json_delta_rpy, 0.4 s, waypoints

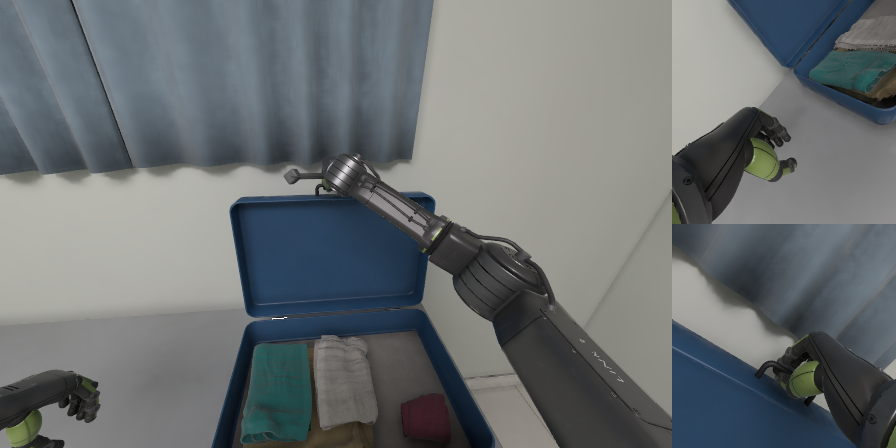R 765 -82 1245, 62 -1 -78, 78 -3 62, 0, tips 15 43 122, 24 50 124, 5 47 122, -12 49 122, -28 57 110. L 379 377 989, -1 0 -100, -94 33 1, 26, tips 15 -26 125, 21 -67 126, 4 -67 126, -13 -67 121, -28 -69 109. Base. Head -8 26. Camera 117 -11 1454, 89 -13 -44, -14 -99 0

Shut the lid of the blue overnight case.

{"right": {"position": {"x": -45.8, "y": 2.7, "z": 9.6}, "rotation": {"roll": 0.4, "pitch": -0.4, "yaw": -0.5}, "thumb": {"thumb_x": 4.1, "thumb_y": 28.2, "thumb_z": -15.1}, "index": {"index_x": -4.7, "index_y": -15.0, "index_z": -7.4}, "middle": {"middle_x": 0.1, "middle_y": -3.7, "middle_z": -2.0}, "ring": {"ring_x": 0.0, "ring_y": -3.0, "ring_z": -1.0}, "little": {"little_x": 1.5, "little_y": -4.1, "little_z": -1.2}}, "left": {"position": {"x": -0.7, "y": 0.3, "z": 0.2}, "rotation": {"roll": 0.0, "pitch": -0.1, "yaw": 0.0}, "thumb": {"thumb_x": 0.2, "thumb_y": 0.0, "thumb_z": 0.0}, "index": {"index_x": 0.0, "index_y": 0.5, "index_z": 0.0}, "middle": {"middle_x": 0.0, "middle_y": 0.4, "middle_z": 0.0}, "ring": {"ring_x": 0.0, "ring_y": 0.5, "ring_z": 0.0}, "little": {"little_x": 0.1, "little_y": 0.4, "little_z": 0.0}}}
